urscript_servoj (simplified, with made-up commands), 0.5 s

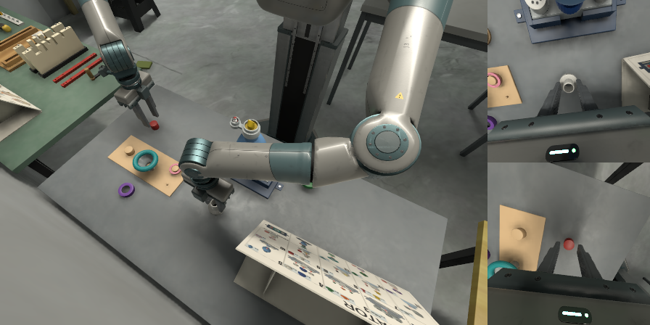R joints 67 63 -103 115 -116 65 -39, 456 -368 52, 0 0 -100, -99 -13 0, 44. L joints 64 17 -90 83 -114 80 69, 601 35 42, 0 0 -100, -1 100 0, 39. Torso joints 763. Base. Camera 767 260 713, -43 -29 -86, -53 85 -2
right: servoj([1.1773, 1.1044, -1.7994, 2.0115, -2.0180, 1.1406, -0.6769])
right: rq_move(167)
left: servoj([1.1185, 0.2887, -1.5677, 1.4429, -1.9916, 1.3963, 1.2009])
left: rq_move(178)
set_torso([0.763])
set_base([0.000, 0.000, 0.0000])

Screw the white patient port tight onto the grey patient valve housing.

left: servoj([1.1166, 0.2871, -1.5688, 1.4375, -1.9934, 1.3932, 1.1980])
left: rq_move(255)
set_base([0.000, 0.000, -0.0005])
